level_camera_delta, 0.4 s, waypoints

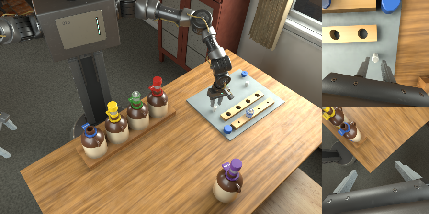R -543 844 563, 25 97 4, 16 0 -99, 110. L 306 1165 1021, 0 100 0, -93 0 -37, 34. Base. Camera 1234, 0 76 65, 100 0 0

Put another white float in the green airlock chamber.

R500500500500499500500 L500519500 B500500500
